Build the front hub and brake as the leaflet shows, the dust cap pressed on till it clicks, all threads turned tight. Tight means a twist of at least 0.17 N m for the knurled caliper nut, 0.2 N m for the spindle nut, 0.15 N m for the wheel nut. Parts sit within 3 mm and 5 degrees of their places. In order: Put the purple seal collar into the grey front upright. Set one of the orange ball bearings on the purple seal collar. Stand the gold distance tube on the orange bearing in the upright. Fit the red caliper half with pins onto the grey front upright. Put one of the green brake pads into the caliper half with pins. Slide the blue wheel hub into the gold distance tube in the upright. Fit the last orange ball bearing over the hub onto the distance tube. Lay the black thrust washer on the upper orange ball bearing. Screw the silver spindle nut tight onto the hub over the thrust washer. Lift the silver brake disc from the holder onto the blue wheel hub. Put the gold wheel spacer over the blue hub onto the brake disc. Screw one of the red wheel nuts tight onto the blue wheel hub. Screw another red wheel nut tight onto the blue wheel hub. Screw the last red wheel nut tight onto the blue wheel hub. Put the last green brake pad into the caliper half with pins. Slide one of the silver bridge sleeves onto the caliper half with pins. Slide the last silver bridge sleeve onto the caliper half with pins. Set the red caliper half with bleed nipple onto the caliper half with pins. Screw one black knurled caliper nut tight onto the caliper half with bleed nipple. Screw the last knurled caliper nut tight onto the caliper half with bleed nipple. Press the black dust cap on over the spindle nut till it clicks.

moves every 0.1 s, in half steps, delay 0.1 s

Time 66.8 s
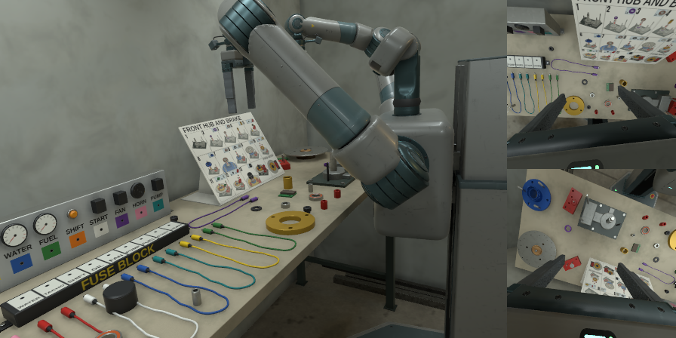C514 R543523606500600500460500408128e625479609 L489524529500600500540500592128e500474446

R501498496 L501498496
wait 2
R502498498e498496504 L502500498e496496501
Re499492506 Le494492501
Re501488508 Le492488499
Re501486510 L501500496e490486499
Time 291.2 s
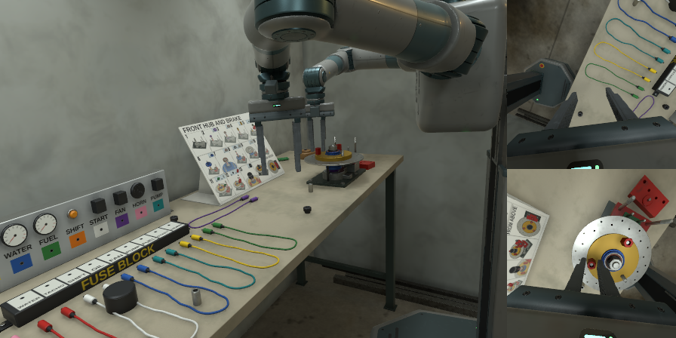C514 R554572578500600500596500472028e604489645 L511558459500600500400500499070e516476375

R502498500500410500500
R502498500500378500500e496494498
R502498500500366502500
R502498500500364502500
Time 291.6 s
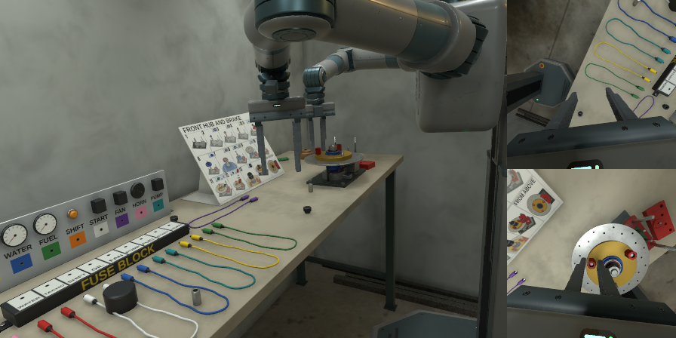C514 R554572578500600500600500506028e604489645 L511558459500600500400500499070e516476375

R502498500500364500500e496494498
R502498500500364500500
R502498500500364500500
R502500500500364500500e500496500
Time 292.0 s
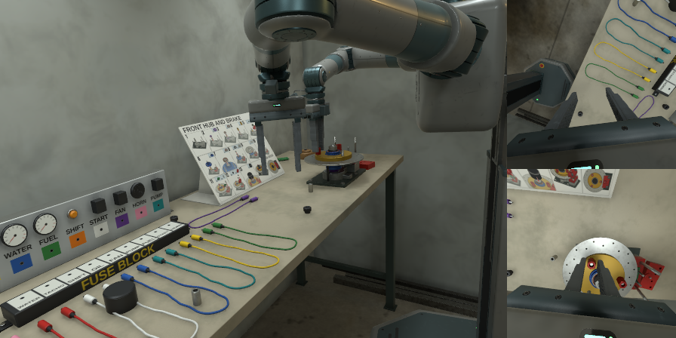C514 R554572578500600500555500584028e603487645 L511558459500600500400500499070e516476375

R502498500500364500500
R502498500500364500500e495492495
R502496498500364502500
R502498500500364500500
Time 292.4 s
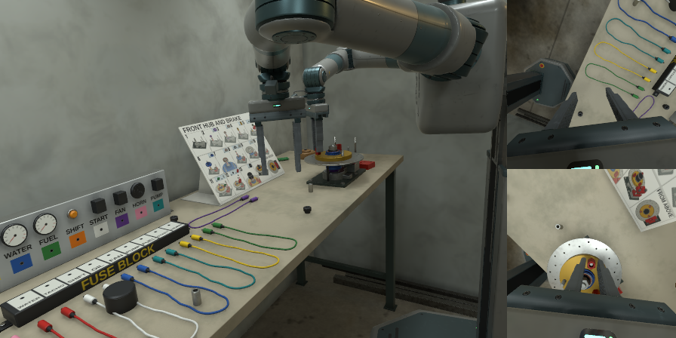C514 R554572578500600500474500597028e603487645 L511558459500600500400500499070e516477375

R502500500500364500500e496496498
R502500500500364500500
R502498500500364500500
R502498500500362500500e496496498
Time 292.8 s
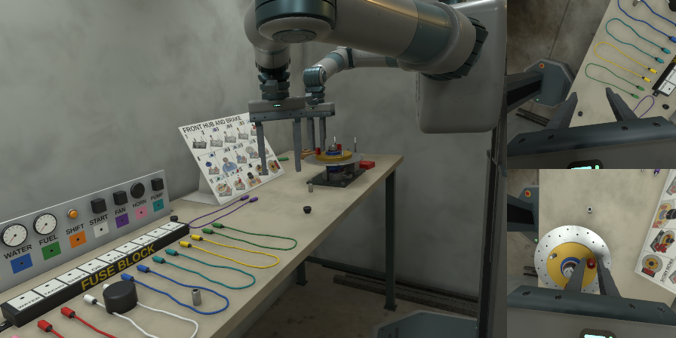C514 R554572578500600500411500546028e603486645 L511558459500600500400500499070e516477375

R502498500500362500500
R502498500500364500500
R502500500500372500500e500496500
R502498500500410500500
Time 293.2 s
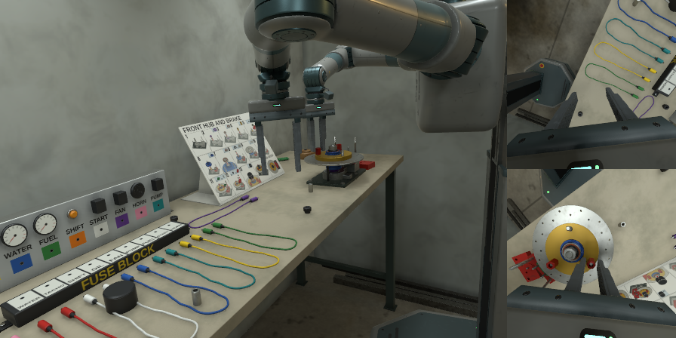C514 R554572578500600500404500474028e603485645 L511558459500600500400500499070e516476375

hold
hold
R504500499500498500500
hold
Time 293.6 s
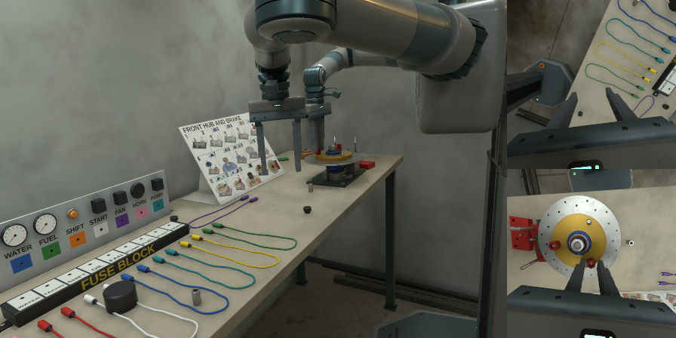C514 R554571578500600500428500431028e603484644 L511558459500600500400500499070e516477375

R502500500500500500472
hold
R502498500
hold
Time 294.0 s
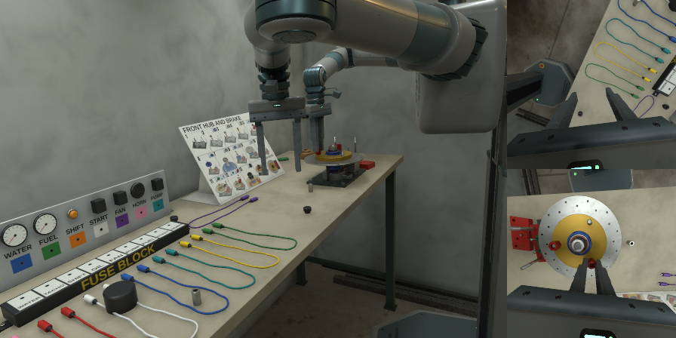C514 R554572578500600500428500431018e603485644 L511558459500600500400500499070e516477375

R502498500500508500500
R502498500500546500500
R502498500500590500500
R502498500500622500500e498502500
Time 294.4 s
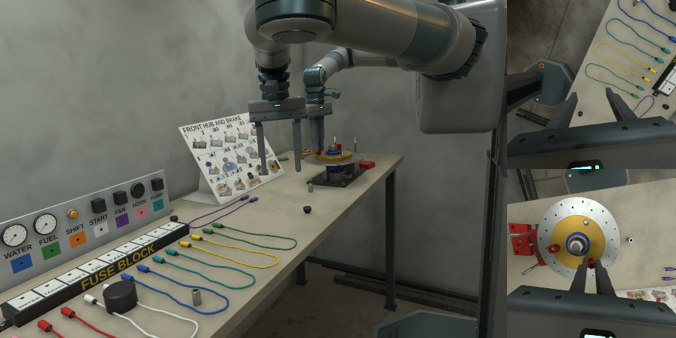C514 R554572578500600500418500442018e603485644 L511558459500600500400500499070e516477375

R502498500500634502500
R502498500500636500500
R502498500500636500500e496504498
R502498500500636500500
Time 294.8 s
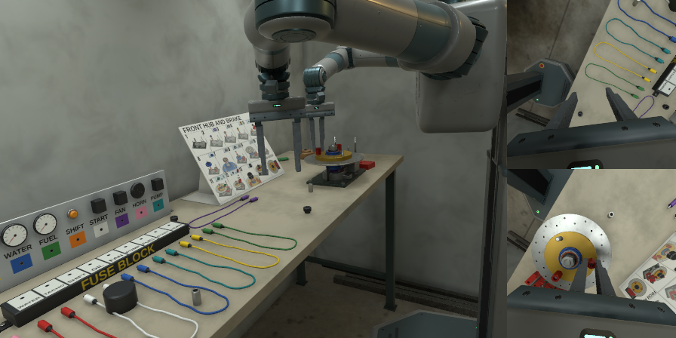C514 R554572578500600500402500519018e603486645 L511558459500600500400500499070e516477375

R502498500500636500500
R502498500500636500500e500504500
R502498500500636500500
R502498500500636500500
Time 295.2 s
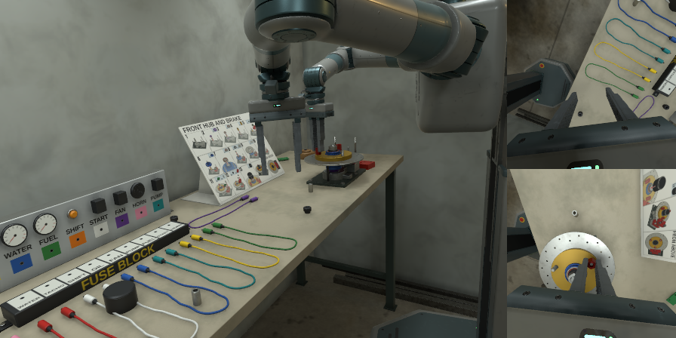C514 R554572578500600500449500586018e603487645 L511558459500600500400500499070e516477375

R502498500500636500500e496504498
R502498500500636500500
R502498500500636500500
R502498500500638500500e500506500
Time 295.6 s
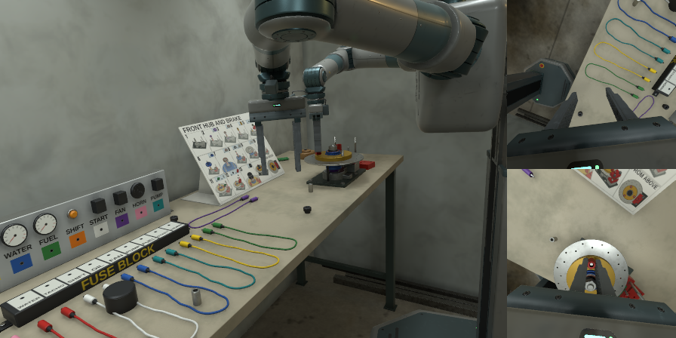C514 R554572578500600500529500596018e604487645 L511558459500600500400500499070e516477375

R502498500500638500500
R502500500500636500500e496502498
R502500500500636500500
R502500500500636500500
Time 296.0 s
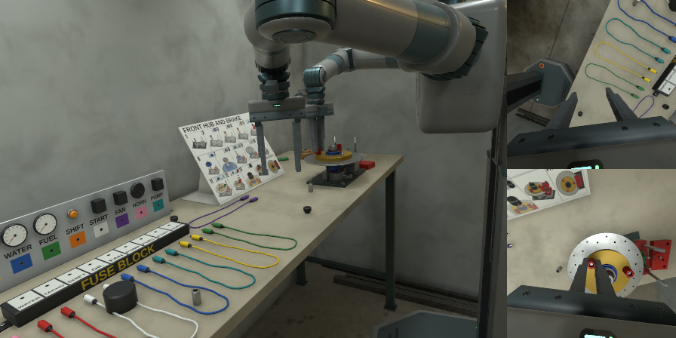C514 R554572578500600500591500542018e604488645 L511558459500600500400500499070e516477375

R502500500500628500500e496506498
R502500500500590500500
R502498500500546500500
hold
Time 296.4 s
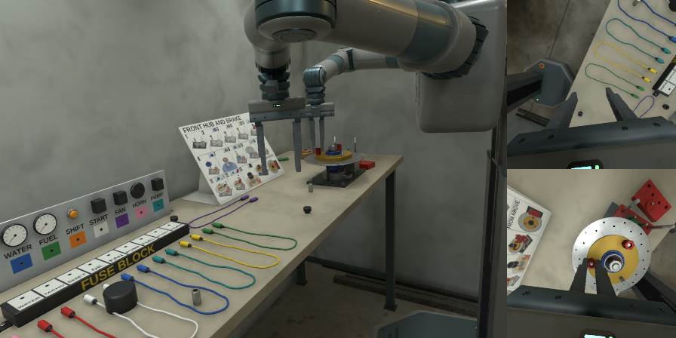C514 R554572578500600500597500475018e604489645 L511558459500600500400500499070e516477375

hold
hold
R502498500500500500510
hold
hold
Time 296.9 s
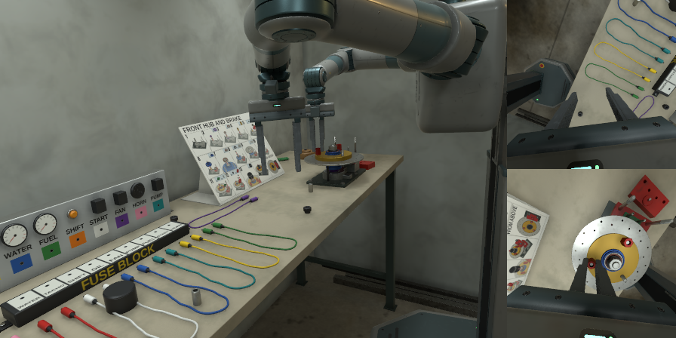C514 R554572578500600500596500472018e604489645 L511558459500600500400500499070e516477375

hold
R502500498500492500500
R502500498500452500500
R502500498500408500500
R502498500500378500500e496494498
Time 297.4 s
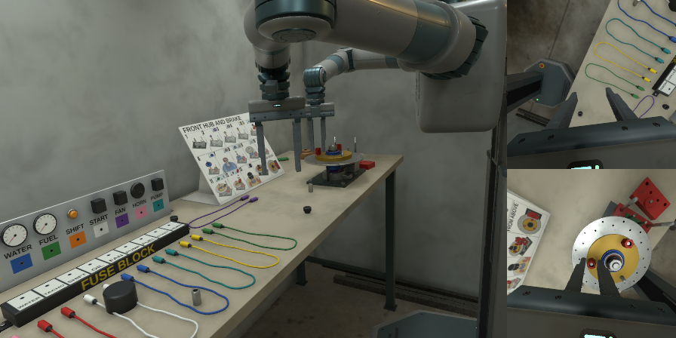C514 R554572578500600500598500480028e604489645 L511558459500600500400500499070e516477375

R502498500500368500500
R502498500500364502500
R502498500500364500500e496494498
R502498500500364500500
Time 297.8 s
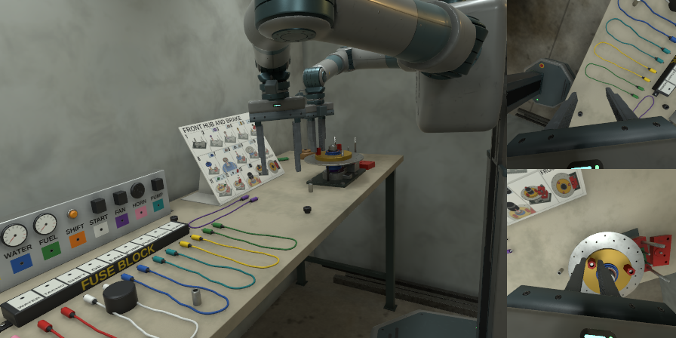C514 R554572578500600500584500555028e603488645 L511558459500600500400500499070e516477375

R502498500500364500500
R502500500500364500500e502494502
R502498500500364500500
R502498500500364500500
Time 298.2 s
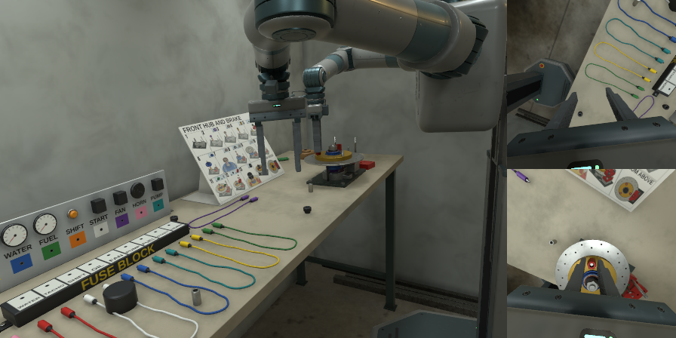C514 R554572578500600500515500599028e603487645 L511558459500600500400500499070e516476375

R502498500500364500500e496494498
R502498500500364500500
R502498500500364502500
R502498498500364500500e502496502
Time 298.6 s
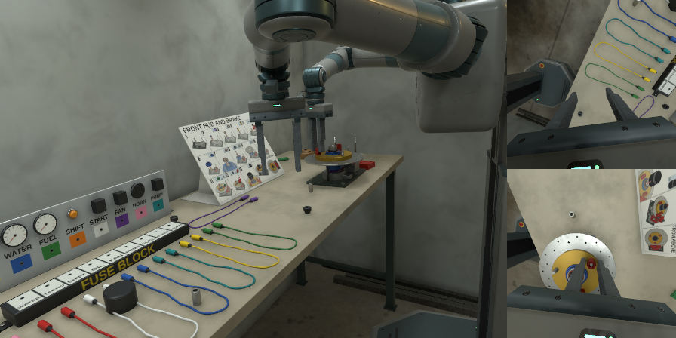C514 R554572578500600500445500584028e603486645 L511558459500600500400500499070e516476375

R504500501500364500500
R502498500500364500500e498490498
R502498500500364500500
R502498500500364500500
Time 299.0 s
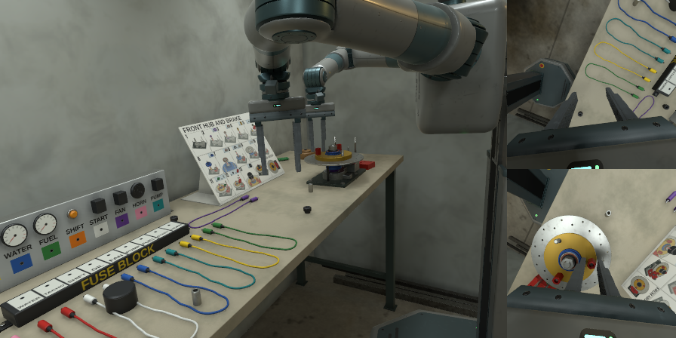C514 R554572578500600500401500516028e603486645 L511558459500600500400500499070e516477375

R502498500500370500500
R502498500500410500500e496496498
R502498500500454500500
hold
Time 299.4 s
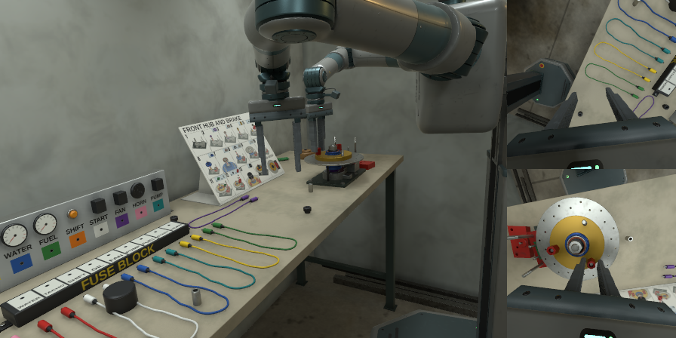C514 R554572578500600500424500435028e603485645 L511558459500600500400500499070e516477375

hold
hold
R502498500500502500472
hold
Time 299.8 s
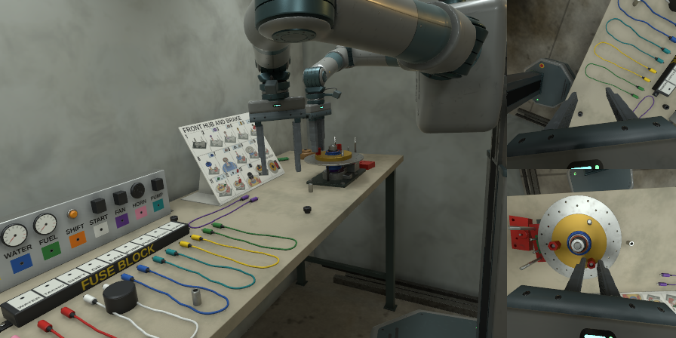C514 R554572578500600500428500430028e603484644 L511558459500600500400500499070e516477375

hold
hold
R502498500500506500500
R502498500500542500500
R502500500500586500500
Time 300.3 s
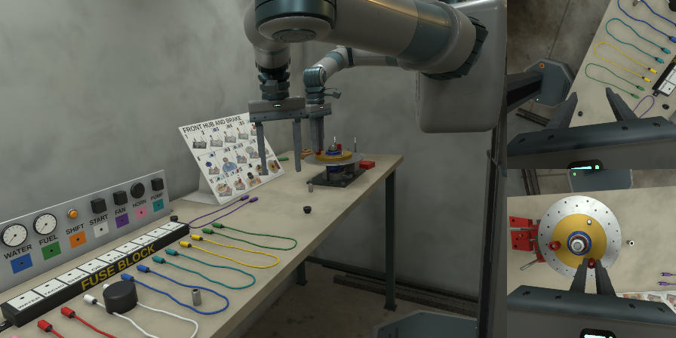C514 R554572578500600500427500431018e603484644 L511558459500600500400500499070e516477375

R502500500500616500500e496506498
R502500500500626500500
R502500500500628500500
R502500500500628500500e496504498
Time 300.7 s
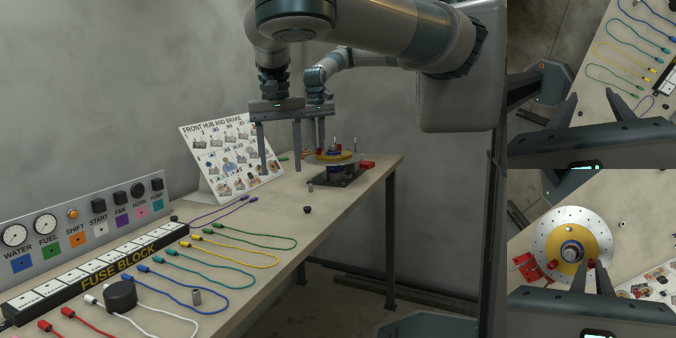C514 R554572578500600500403500475018e603485645 L511558459500600500400500499070e516477375

R502500500500628500500
R502500500500628500500
R502500500500628500500e496506498
R502500500500628500500
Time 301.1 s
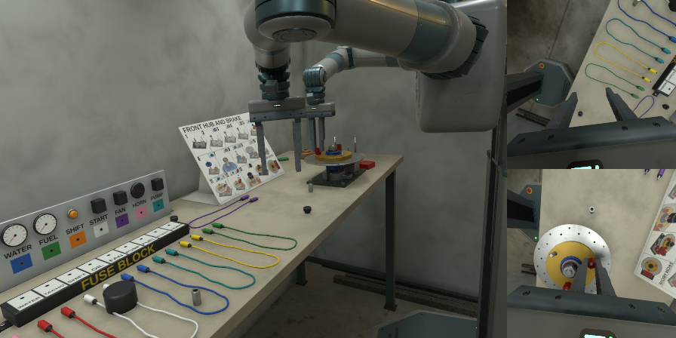C514 R554572578500600500414500551018e603486645 L511558459500600500400500499070e516477375

R502500500500630500500
R500500500500626500500e498504500
R500500500500614500500
R500500500500600500500
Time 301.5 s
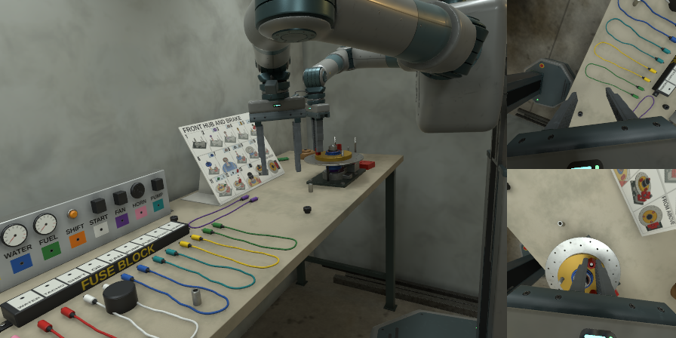C514 R554572578500600500485500599018e604487645 L511558459500600500400500499070e516477375

R500500500500590500500
R502500500500586500500e498502500
R502500500500586500500
R502500500500582500500
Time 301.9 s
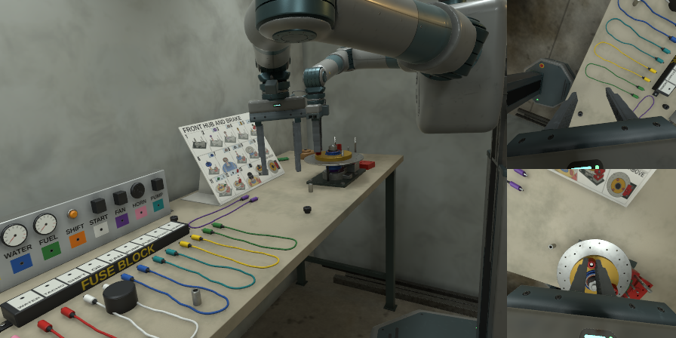C514 R554572578500600500542500591018e603488645 L511558459500600500400500499070e516477375

R502500500500558500500
R502500498500532500500
R502500498
hold
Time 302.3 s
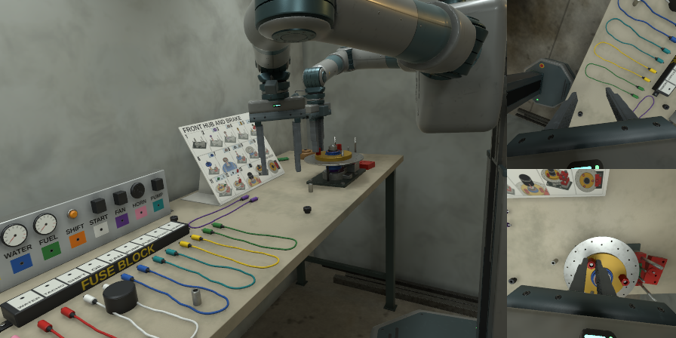C514 R554572578500600500571500571019e604488645 L511558459500600500400500499070e516477375

hold
R502500498500504500510
R502500498500502500509
hold
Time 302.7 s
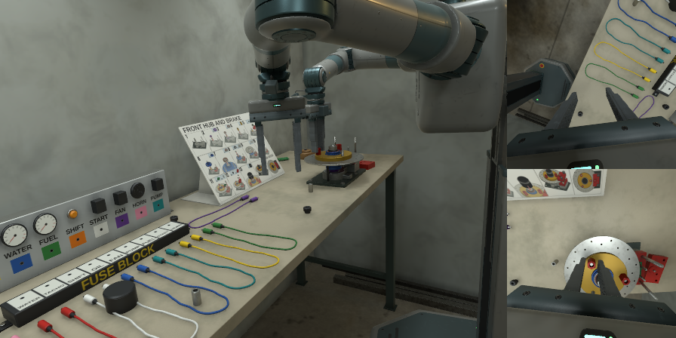C514 R554572578500600500573500569029e603488645 L511558459500600500400500499070e516477375

hold
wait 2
R502482502 L492502483500496500467
R499464506 L482508464500492500500
R493446523 L466514437500488500500
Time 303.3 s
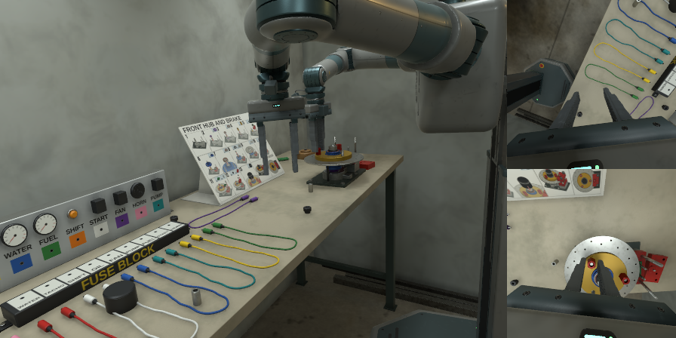C514 R554571578500600500573500569028e603488645 L511558457500600500400500498043e517477374

R484442546e531464510 L454518416500484502500
R476452576 L444522400500480502500
R470468597 L441524394500478502500
R466478609 L439524391498478500500
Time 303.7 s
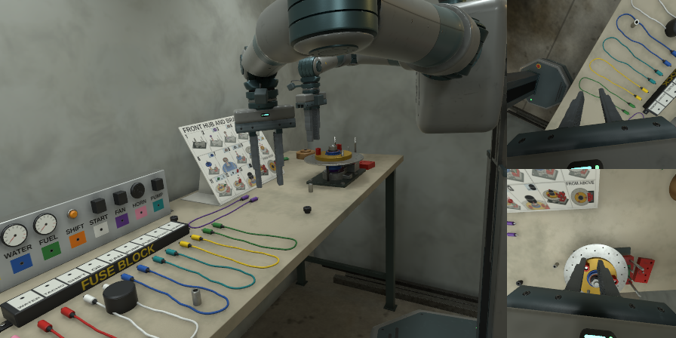C514 R551562587500600500573500569028e609483647 L502562442500600501401500488037e525483363

R464484610 L437524391498478500500
R467484605 L435524391498478502500
R468486595 L437526389500478502500
R476488576 L438526387500478502500
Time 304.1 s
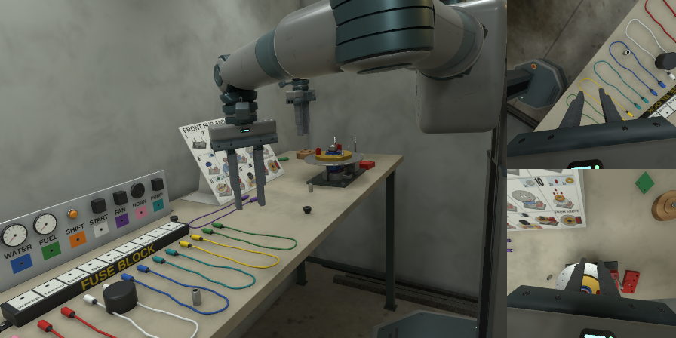C514 R544559606500600499573500569028e616483649 L491566423500600500403501474037e536490353

R483490554 L438524387500476502500
R492494531 L437524389498476502500
L437524391498478502500
L437524391498478502500
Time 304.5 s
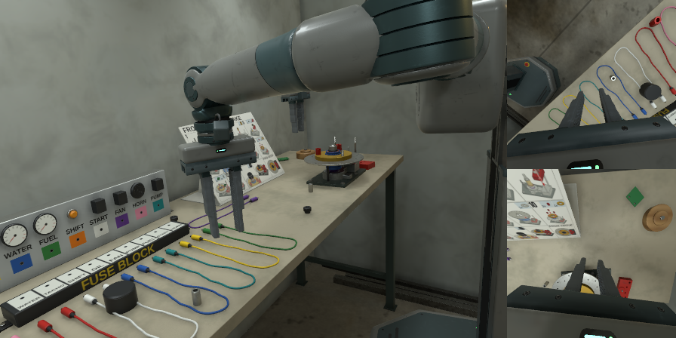C514 R541558615500600500573500569028e618483650 L479571403500600501408501461037e544493348

L437524391498478502500
L437524391498478502500e491496507
L435524391498478502500e482492512
Re496498498 L435522391498478502500e474490517
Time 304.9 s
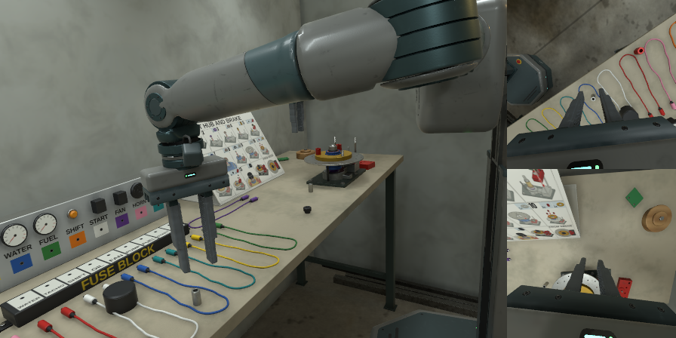C514 R540558615500600500573500569028e618483650 L468576383501600501414501449037e545494347

L435524391500478502500e467494522
L435522391500478502500e458494531
L437522393498478502500
L438522397498478502500
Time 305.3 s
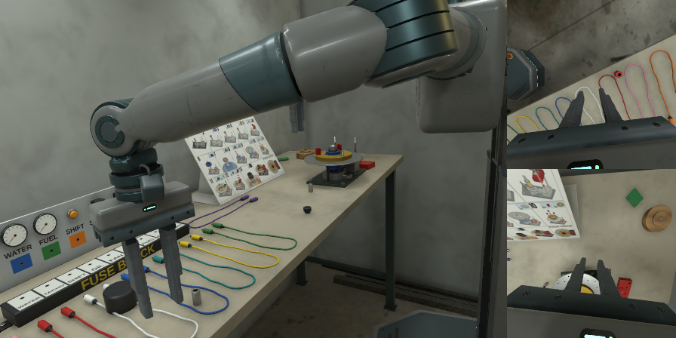C514 R540558615500600500573500569028e618483650 L457581363501600501422502437037e540493350

L443522408498480504500
L458526432498486504500
L473528460498492502500
L488520484498496502500
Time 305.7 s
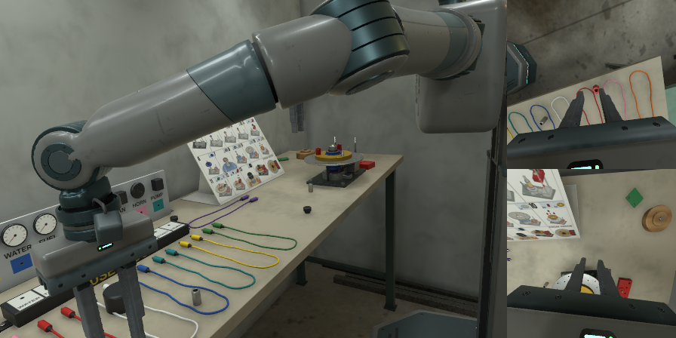C514 R540558615500600500573500569028e618483650 L449585348500600501429501429037e530494358

hold
L500500500
hold
hold
